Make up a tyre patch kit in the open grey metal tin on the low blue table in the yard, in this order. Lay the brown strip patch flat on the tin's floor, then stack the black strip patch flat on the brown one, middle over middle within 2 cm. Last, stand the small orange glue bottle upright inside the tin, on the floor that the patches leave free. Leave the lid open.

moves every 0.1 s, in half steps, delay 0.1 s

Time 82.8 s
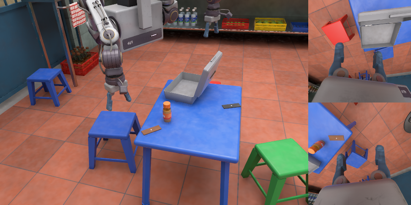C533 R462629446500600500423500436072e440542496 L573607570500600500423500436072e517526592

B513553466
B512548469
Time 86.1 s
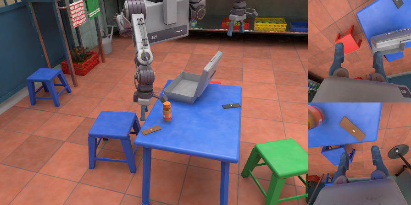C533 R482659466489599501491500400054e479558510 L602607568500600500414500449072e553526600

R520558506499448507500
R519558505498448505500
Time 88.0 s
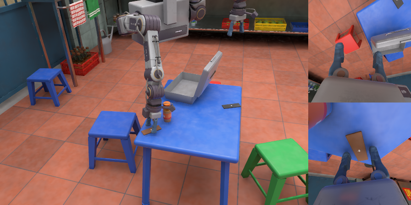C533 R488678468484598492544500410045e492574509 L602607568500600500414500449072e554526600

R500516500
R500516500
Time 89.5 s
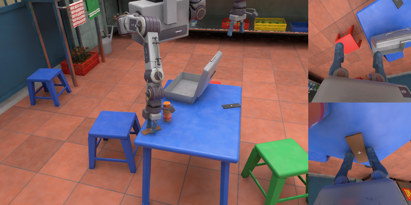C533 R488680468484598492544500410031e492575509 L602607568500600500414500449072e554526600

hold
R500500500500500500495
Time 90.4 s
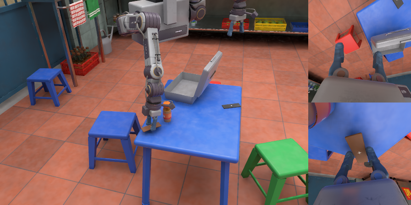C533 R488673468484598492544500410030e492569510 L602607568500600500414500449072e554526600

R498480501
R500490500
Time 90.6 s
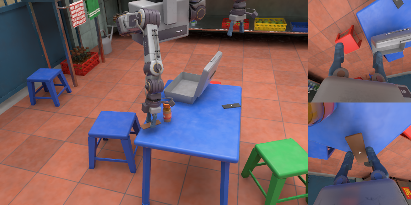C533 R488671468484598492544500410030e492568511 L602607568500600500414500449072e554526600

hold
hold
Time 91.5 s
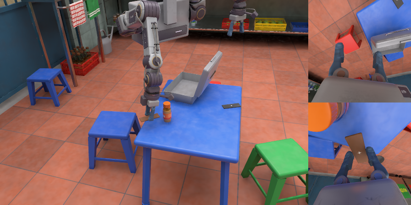C533 R486665476484598493534499406030e492559514 L602607568500600500414500449072e554526600

R518452636503550501500
R542462636503550501500
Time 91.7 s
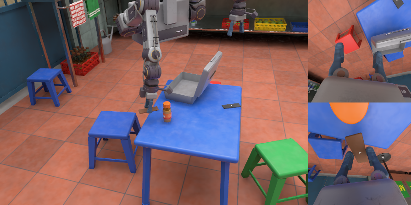C533 R486661486484599495522499402030e492552519 L602607568500600500414500449072e554526600

R566476630503552501500
R586486622503552501500
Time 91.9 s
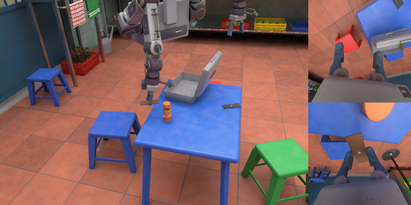C533 R488658497483599498509499400030e493547524 L602607568500600500414500449072e554526600

R596494615503552501500
R604498612502552499500e523496527
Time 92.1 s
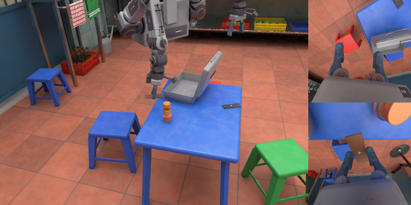C533 R494656506483598500495499400030e495545528 L602607568500600500414500449072e554526600

R605500611502552499500e518504516
R607502610502552499500e519510509
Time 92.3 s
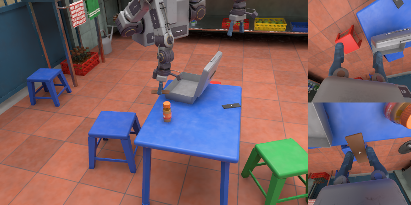C533 R502656515483598503481499402030e497544531 L602607568500600500414500449072e554526600

R607508608502546499500e527524501
R605518605502540499500e534540492
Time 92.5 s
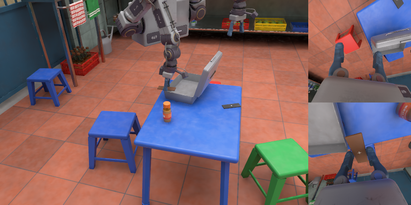C533 R510656523483598505467500405030e499545532 L602607568500600500414500449072e553526600

R593540592e540564476
R577562576e545588467
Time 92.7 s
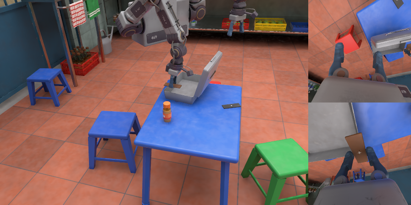C533 R521658533484598508455500411030e503549531 L602607568500600500414500449072e553526600

R552578554499506498500e540600461
R532584534e531602462
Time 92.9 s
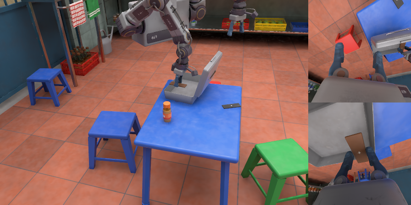C533 R525661538484598509452500412030e505553530 L602607568500600500414500449072e553526600

R516578517499502498500e522590471
R507568506e514576477
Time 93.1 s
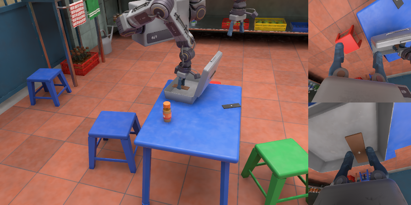C533 R529667541484598509451500413030e508561527 L602607568500600500414500449072e553526600

R503554501e507560482
R500542500499500498515e505548487
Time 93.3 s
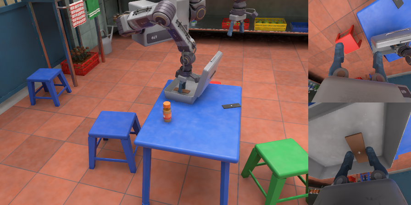C533 R530673542485598509451500413030e509567525 L602607568500600500414500449072e553526600

R498526501e503532492
hold
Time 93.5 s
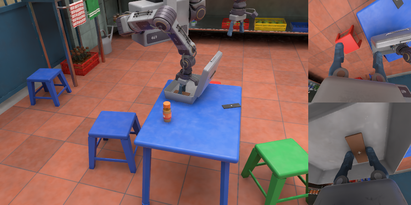C533 R530677542485598509451500413030e509572523 L602607568500600500414500449072e553526600

R498504501500500500500
hold
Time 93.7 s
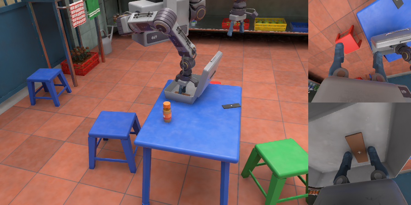C533 R530679542485599509451500413045e510573523 L602607568500600500414500449072e554526600

hold
hold
hold
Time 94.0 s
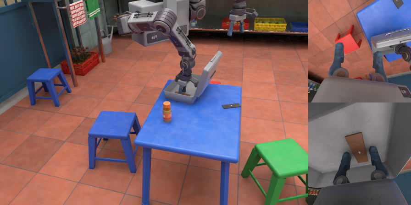C533 R529679542485598509451500413045e510573523 L602607568500600500414500449072e554526600

R500482500499496498500 L497502484500494500482
R502458499498492496500 L494506466503484501500
R501422497497484493500 L487512436503472503500
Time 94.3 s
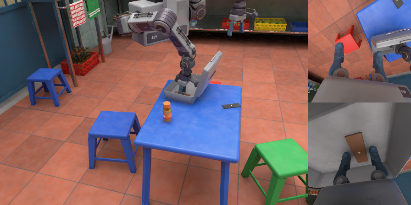C533 R529678542485599508451500413045e509573523 L602607568500600500414500448071e554526599

R501394493495478489500 L481516412504462505500
R496374482494474485500 L476518395504456505500
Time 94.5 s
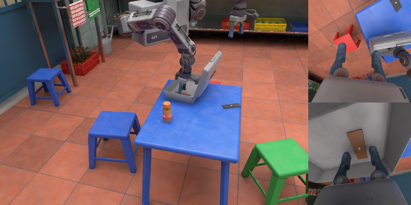C533 R530673542487599507454500411045e508569523 L601608564500600501418500443057e555526598

R488370464494472485523 L474520385504450505500
R475388432494470485500 L472522381504448505500
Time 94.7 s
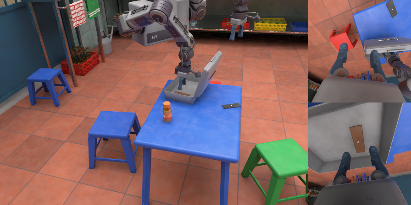C533 R530664541490599505460500408045e504560524 L600609556498600503425500434054e559528595

R462414403495470485500 L473526379502446505500
R451448379497476488500e395460465 L475536382503446507500
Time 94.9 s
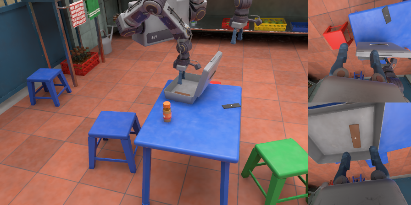C533 R528652536495600502469500405052e493548523 L597611545496600504437501422054e565531589

R446472367499484492500 L474548387501446508500
R443490361 L477566399501448508500
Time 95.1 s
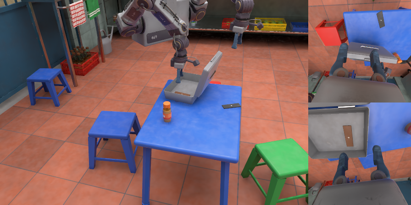C533 R525649529498600501474500403065e489547522 L596613538494600505446501416054e568533586

R443496359499496498500 L481584412501448506500
R443500361 L485600430501446506500
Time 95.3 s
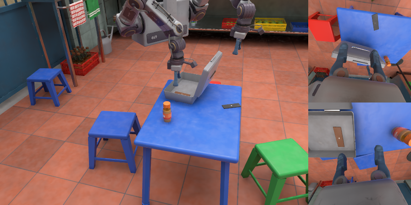C533 R521647518500600501477501403068e482546518 L594617529492600505458501409054e572538581

R445502365 L487610445499446507500
R451506378 L490618456499446507500
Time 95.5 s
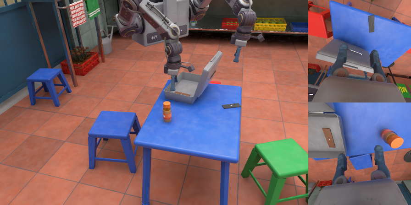C533 R516647507500600501478501402068e477547516 L592624523489599504472501404054e575544576

R456510395 L491622465499448507500
R467516420 L493626468499452507500
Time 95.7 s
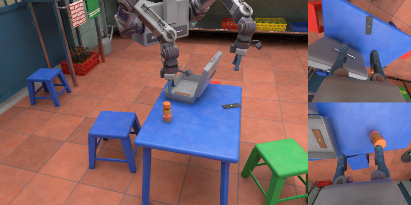C533 R512648497500600501478501402068e474548514 L591633519487599503486501401054e578550573

R476518445 L493630470498458505500
R486516469 L493634470497472503500
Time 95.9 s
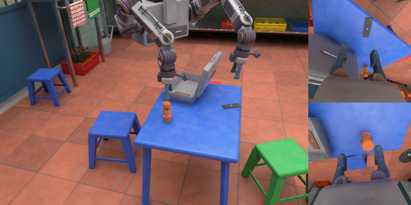C533 R509649490500600501478501402068e473550513 L591643517484599501499501400054e581557569

L493638470
L493628470
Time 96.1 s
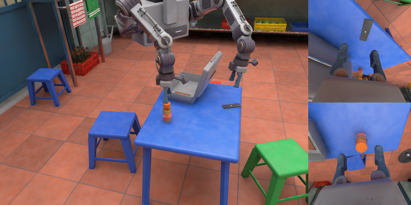C533 R508650486500600501478501402068e473552512 L590653514483598499509501400054e583565567

L493614475
L496588480497498499500
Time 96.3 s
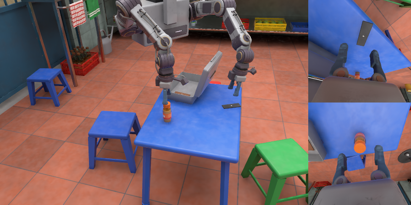C533 R508650486500600501478501402068e473552511 L590664512482598499512501401054e583574564

L496566486
L498540490
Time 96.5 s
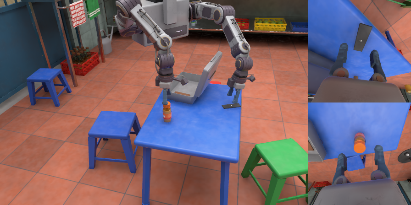C533 R508651486500600500478500402068e473552511 L589671510482598499512501401054e583582562

hold
hold
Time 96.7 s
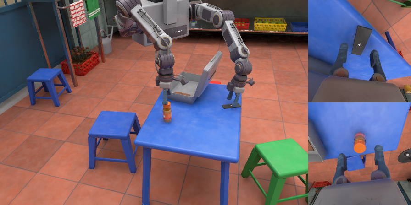C533 R508651486500600500478500402068e473552511 L589675509482598498513500401054e583587562

hold
hold
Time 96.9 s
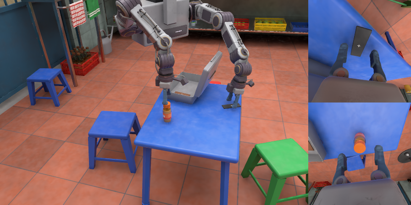C533 R508651486500600500478500402068e473552511 L589676509483598498513500401054e582588562

L501502502500500500491
L501504502
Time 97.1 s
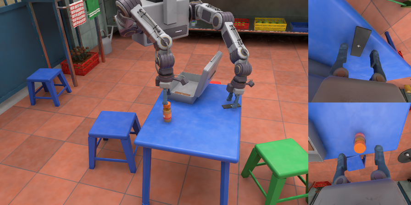C533 R508651486500600500478500402068e473552511 L589676509483598498512500401054e582588562

L501508502
L501512502
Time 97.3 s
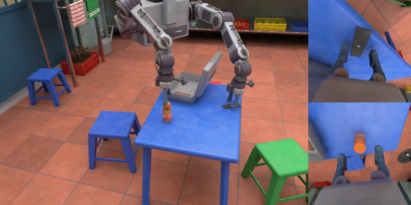C533 R508651486500600500478500402068e473552511 L589677509483598498513500401045e582588562

L501512502
L501514502
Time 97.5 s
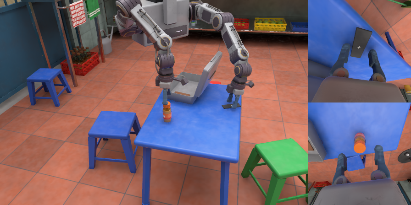C533 R508651486500600500478500402068e473552511 L589678509483598498512500401045e582589562

L501514502
L501514502
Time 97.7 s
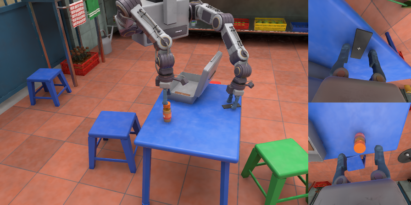C533 R508651486500600500478500402068e473552511 L589679509483598498512500401045e583589562

L500512500
L500512500
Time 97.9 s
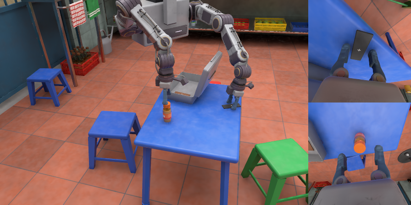C533 R508651486500600500478500402068e473552511 L589680509483598498512500401045e582590562

L500500500
hold
hold
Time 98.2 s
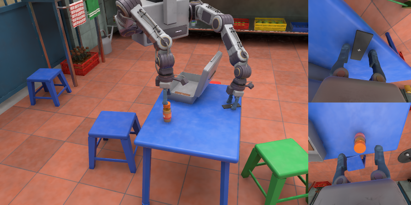C533 R508651486500600500478500402068e473552511 L589680509483598498512500401045e582591562

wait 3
L500500500500500500490
L500500500500500500490
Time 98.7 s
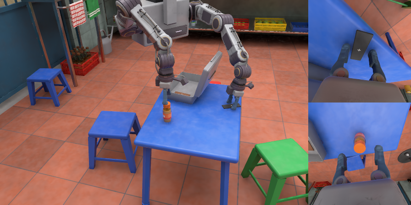C533 R508651486500600500478500402068e473552511 L589680509483598498513500401045e582590562

L500500500500500500481
hold
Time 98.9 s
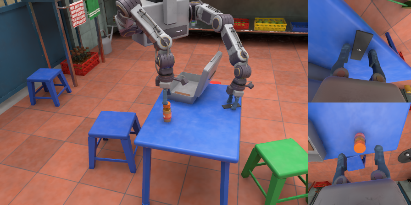C533 R508651486500600500478500402068e473552511 L589680509483598498512500401038e582590562

hold
hold
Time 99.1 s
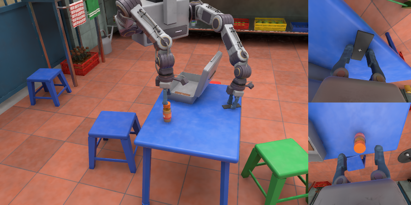C533 R508651486500600500478500402068e473552511 L589680509483598498512500401031e582590562

hold
L500500500500500500495
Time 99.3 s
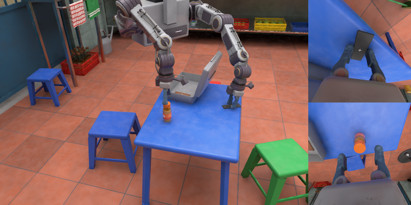C533 R508651486500600500478500402068e473552511 L589680509483598498512500401030e582590562

L500494500
L500484500
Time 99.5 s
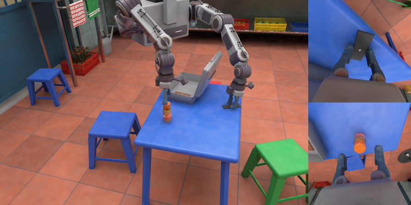C533 R508651486500600500478500402068e473552511 L589680509483598498512500401030e582590562

L500468500
L500454500
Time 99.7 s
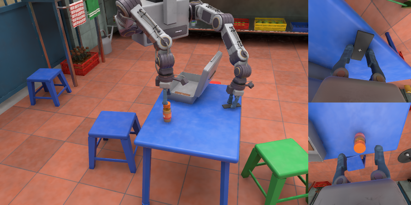C533 R508651486500600500478500402068e473552511 L589678509483598498513500401030e583589562

L500450500
L500456500
